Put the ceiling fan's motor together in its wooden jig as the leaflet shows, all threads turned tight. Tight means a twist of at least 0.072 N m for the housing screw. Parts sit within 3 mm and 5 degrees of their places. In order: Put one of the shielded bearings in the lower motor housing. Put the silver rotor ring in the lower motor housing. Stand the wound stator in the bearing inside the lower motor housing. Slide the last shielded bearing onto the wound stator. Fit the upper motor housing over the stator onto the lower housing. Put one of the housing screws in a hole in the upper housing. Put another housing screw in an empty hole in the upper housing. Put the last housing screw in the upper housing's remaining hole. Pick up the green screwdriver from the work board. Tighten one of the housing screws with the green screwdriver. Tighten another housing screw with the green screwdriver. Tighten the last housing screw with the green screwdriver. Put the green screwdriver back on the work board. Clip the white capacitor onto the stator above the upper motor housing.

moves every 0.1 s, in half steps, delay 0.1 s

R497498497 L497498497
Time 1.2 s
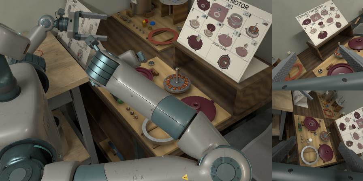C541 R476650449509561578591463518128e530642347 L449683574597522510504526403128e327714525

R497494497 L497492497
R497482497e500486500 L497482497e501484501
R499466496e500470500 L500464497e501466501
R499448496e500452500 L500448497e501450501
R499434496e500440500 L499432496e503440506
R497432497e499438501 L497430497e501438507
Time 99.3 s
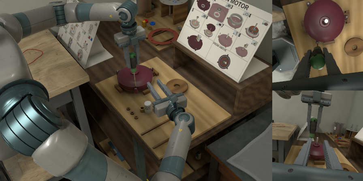C541 R498715508461500592592500539034e491713368 L477715542500600501591500542033e397658569

L506508499500644500500e508464507
L505508497500650500500
L506508495502654499500
L503508492501654497500
L503508492501654497500
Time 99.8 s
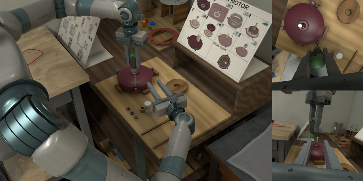C541 R499715508461500592592500539034e491713368 L478715541500600500590500457033e398650571

L502508490501654497500
L500510491499654498500
L499508489499654498500
L497508490499654498500e501488502
L496508491499654498500e499488503
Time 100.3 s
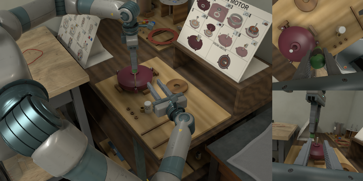C541 R499715508461500592592500539034e491713368 L478715540500600500497500400033e399647571

L494508492499654498500e499488503
L492508493499654498500e499488503
L490508494499654498500e501488502
L491508495500654500500
L489508496500654500500
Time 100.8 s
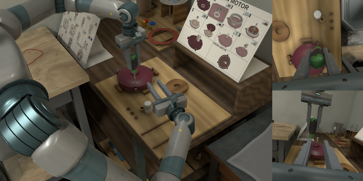C541 R499715508461500592592500539034e491713368 L477716539500600499412500453033e399643572

L490508498500654500500
L489508501500654500500
L490508503498654501500
L493508503498654501500
L494508505500654500500
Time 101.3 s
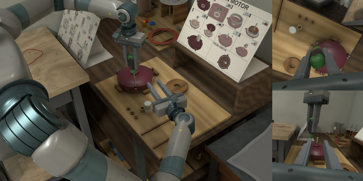C541 R499715508461500592592500539034e491713368 L476716539499600500416499554033e399641572

L495510504500654500500e503486501
L496510506500652500500e503486501
L498510505500618500500e503490501
Le500502500
L498508501500532500500
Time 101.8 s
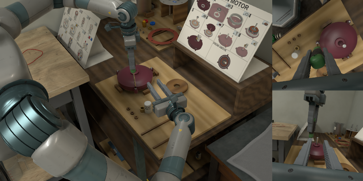C541 R498715508461500592592500539034e491714368 L476716540499600500490499600033e398638573

hold
hold
hold
L496494497
L496482497500494500500
L497480495500454500500
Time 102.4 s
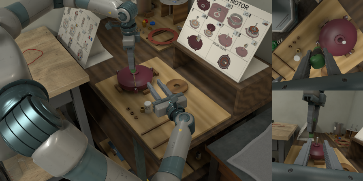C541 R499715508461500592592500539034e491714368 L476716541499600500504500600033e398638573

L498480492500410500500
L497488490500376500500
L499494489500360500500
L502496490500354500500
L503498492500352500500e507508497
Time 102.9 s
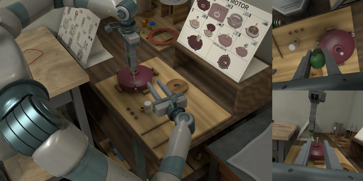C541 R499715508461500592592500539034e491714367 L476713540499600500449500586033e398638573

L505498493500350500500
L506498495500350500500
L506498495500348500500
L505498497500346500500
L506498499500344500500
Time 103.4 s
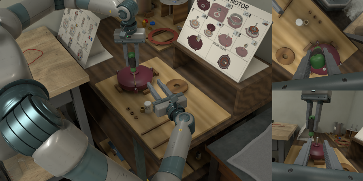C541 R499715508461500592592500539034e491714367 L477713539499600499400499501033e399640573

L507498501500344500500e507508497
L505498502500344500500
L505498502502342499500
L504498503502342499500
L503498505500342500500
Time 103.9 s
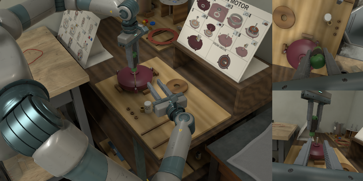C541 R499715508461500592592500539034e491714367 L478713539500600499452499412033e399642572

L501498506500344500500
L497500508500344500500
L496502506501342502500
L494502505501342502500e503512496
L493502503500342500500
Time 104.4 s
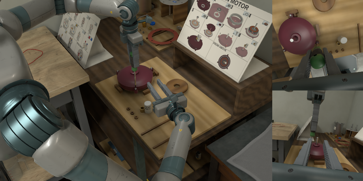C541 R499715508461500592592500539034e491714367 L478714541501600500555499417033e399646572

L492504502500344500500
L492508502500372500500
L496512500500420500500
L497512499
hold
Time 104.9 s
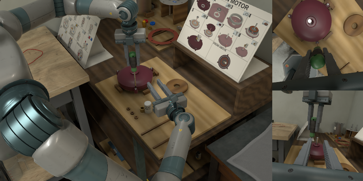C541 R499715508461500592592500539034e491714367 L477715542501600500600499496033e397649572

L499504498
L499504498500498500500
hold
hold
L499504498502510499500
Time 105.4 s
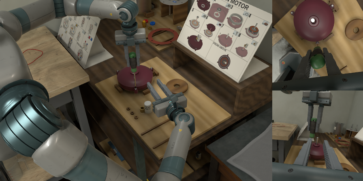C541 R499715508461500592592500539034e491714368 L477716542500600500600500503033e398649571

L500504496502550499500
L502504495502596499500
L504504494500632500500
L505504493500650500500
L503504492500656500500e509484500
